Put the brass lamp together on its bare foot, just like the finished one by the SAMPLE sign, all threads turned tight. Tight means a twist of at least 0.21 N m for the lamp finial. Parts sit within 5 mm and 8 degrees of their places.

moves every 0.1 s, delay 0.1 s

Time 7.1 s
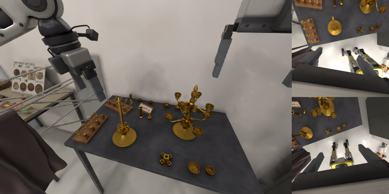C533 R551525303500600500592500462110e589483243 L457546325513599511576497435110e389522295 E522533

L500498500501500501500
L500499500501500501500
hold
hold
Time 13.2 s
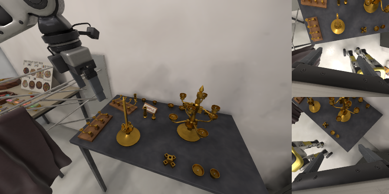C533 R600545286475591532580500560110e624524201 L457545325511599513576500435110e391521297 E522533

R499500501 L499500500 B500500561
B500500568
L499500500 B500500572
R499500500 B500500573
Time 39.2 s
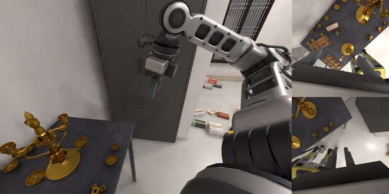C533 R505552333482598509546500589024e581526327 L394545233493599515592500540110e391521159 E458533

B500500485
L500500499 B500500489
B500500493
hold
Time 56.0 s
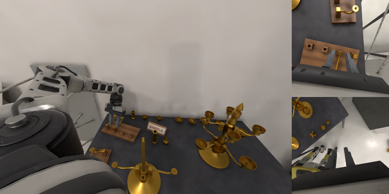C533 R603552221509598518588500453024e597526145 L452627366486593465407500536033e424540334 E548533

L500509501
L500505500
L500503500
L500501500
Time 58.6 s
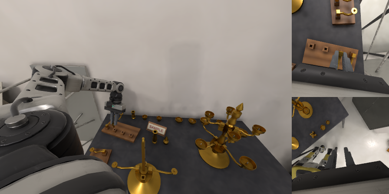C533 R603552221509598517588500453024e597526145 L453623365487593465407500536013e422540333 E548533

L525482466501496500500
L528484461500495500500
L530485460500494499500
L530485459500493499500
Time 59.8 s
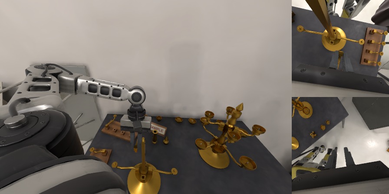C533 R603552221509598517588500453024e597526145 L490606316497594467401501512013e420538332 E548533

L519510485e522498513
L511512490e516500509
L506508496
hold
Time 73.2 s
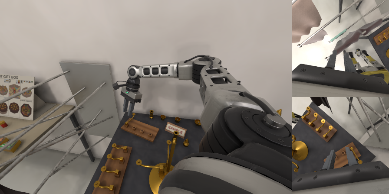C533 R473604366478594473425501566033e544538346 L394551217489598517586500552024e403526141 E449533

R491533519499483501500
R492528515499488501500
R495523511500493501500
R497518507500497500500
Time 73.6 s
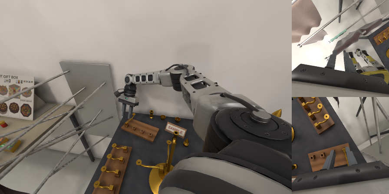C533 R469618374483593467411500546033e529546347 L394551217489598517586500552024e403526141 E449533

R498509504500499500500
hold
R500500500
hold
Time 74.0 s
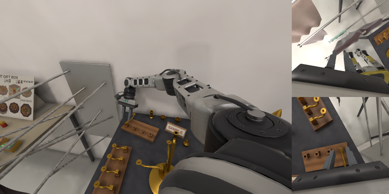C533 R469621375484593466410500545033e527547346 L394551217489598517586500552024e403526141 E449533

hold
hold
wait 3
R499508500
R499516501500499500500
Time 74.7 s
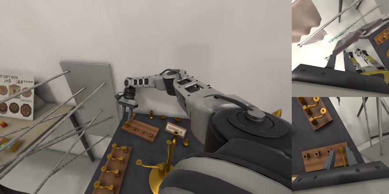C533 R469622375483593466411500545033e527547347 L394551217489598517586500552024e403526141 E449533

R499520500
R500519500e492506497
R500514500
R500509501
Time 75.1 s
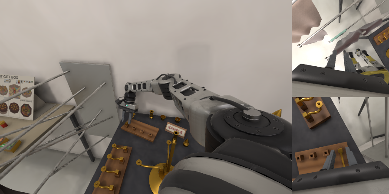C533 R469630375484593466410500544033e523551345 L394552217489598517586500552024e403526141 E449533

R500506500
hold
hold
hold
R500500501501500500487
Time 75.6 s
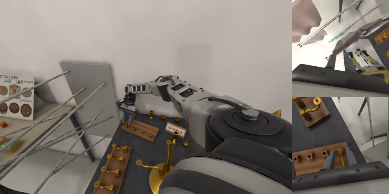C533 R468632375484593466410500544033e522553345 L394552217489598517586500552024e403526141 E449533

hold
R500500500
hold
R500500500500500500480
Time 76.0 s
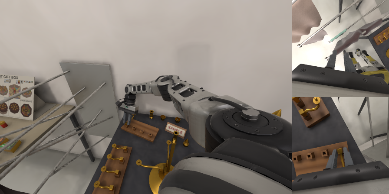C533 R468632376484593467410500544020e522552345 L394552217489598517586500552024e403526141 E449533

hold
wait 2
R500498500
R500496500
R500491500
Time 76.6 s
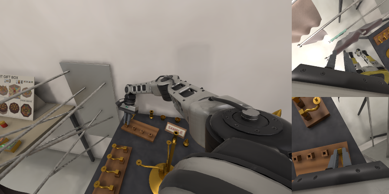C533 R468632376484593467410500544013e522552345 L394552217489598517586500552024e403526141 E449533

R500486500
R500484500
R500483500
R500487500
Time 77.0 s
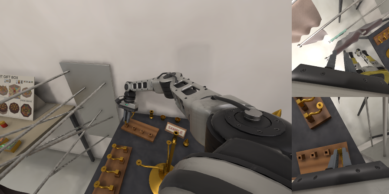C533 R468627376484593467410500544013e525549346 L394552217489598517586500552024e403526141 E449533

R500494500
hold
R500500500
hold
R502492495500503500500
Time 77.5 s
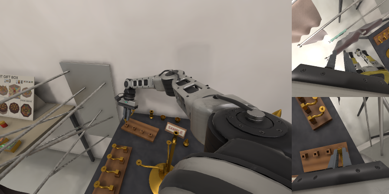C533 R468624376484593467410500544013e526548346 L394552217489598517586500552024e403526141 E449533

R505479487501508500500
R509467481501514499500
R510460476501518499500
R510458474502522499500e546478495
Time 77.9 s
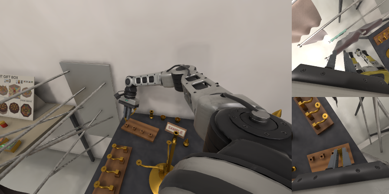C533 R471613369480594471418500557013e542540346 L394552217489598517586500552024e403526141 E449533

R510457474502526498500e542481491 Le501499499
R511457475501528497500e537486489
R512458475501529497500
R511458475501530496500
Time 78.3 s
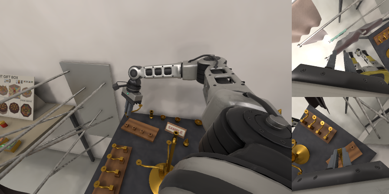C533 R476594358473595484447499585013e560533342 L394551217490598517586500552024e403526141 E449533

R512458475501530496500
R512457476500530496500
R512457476500529496500
R512458475500527496500
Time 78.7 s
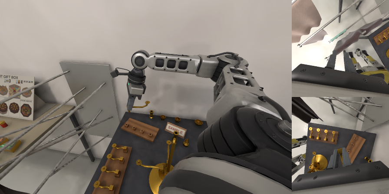C533 R480578349474596496484499599013e566533339 L394552217490598517586500552024e403526141 E449533

R512460476499524496500
R511463478499520497500
R509468481499515498500
R507474484499511498500
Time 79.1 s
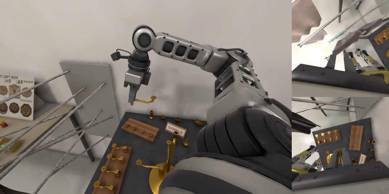C533 R486559337479598506523499597013e566529339 L394552217489598517586500552024e403526141 E449533

R506480487499507498500
R504486492499504499500
hold
hold
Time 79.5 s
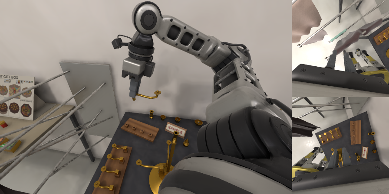C533 R488552333481598507532500595013e564527339 L394552217489598517586500552024e403526141 E449533

hold
hold
hold
B498500495
B495500484
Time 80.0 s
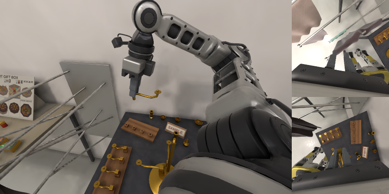C533 R488552333481598507532500595013e564526339 L394552217489598517586500552024e404526141 E449533

B491500472
B487500461
L501500501 B484501451
R502499499 B482501442
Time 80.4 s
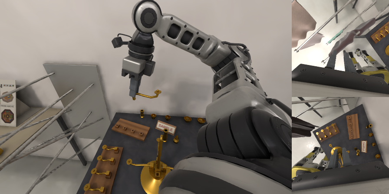C533 R488552333481598506532500595013e564526339 L394552217490598517586500552024e403526141 E449533

B480501435
R501500500 B478501430
L500499500 B476502426
B475502423
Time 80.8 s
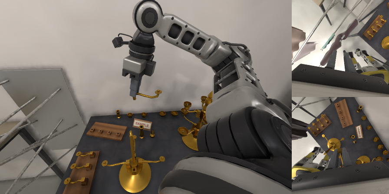C533 R489552333481598506532500595013e560527341 L394552217490598517586500552024e405526139 E449533

L500500500 B475502423
B476502424
B477502427
B479501432
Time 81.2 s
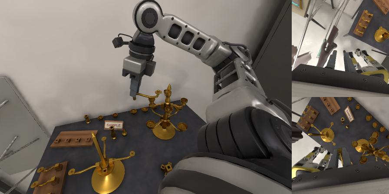C533 R489552333481598506532500595013e560527341 L394551218490598517586500552024e404525139 E449533

B481501438
B483501446
B486501456
L500500499 B489500466
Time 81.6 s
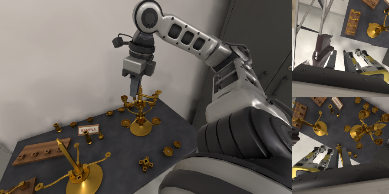C533 R489552333481598506532500595013e562527340 L394551218489598517586500552024e404525140 E449533

L499500499 B492500477
R499500500 B496500488
R498500500 L499500499
hold
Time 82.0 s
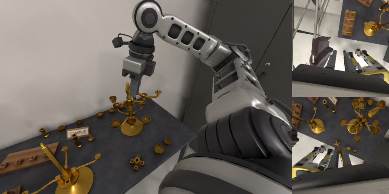C533 R488552333481598507532500595013e564527339 L394551217489598517586500552024e403526141 E449533

hold
hold
hold
hold
E503500
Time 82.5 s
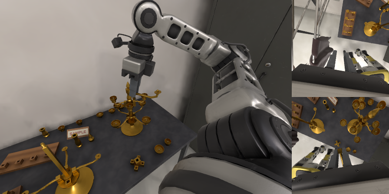C533 R488552333481598507532500595013e564526339 L394551217489598517586500552024e403526141 E449533

E520500
E549500
E583500
E611500
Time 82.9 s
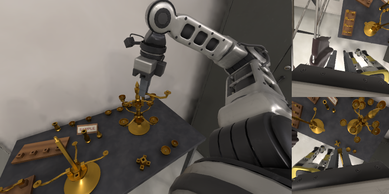C533 R501552333482598509543500590013e577527330 L393551230492598518591500541024e394526153 E456533

E628500
E630500
E618500
E591500
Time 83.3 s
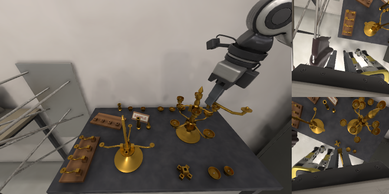C533 R554552317489598517583500555013e618527276 L409551283502598520599500488024e370526218 E487533

E555500
hold
hold
hold
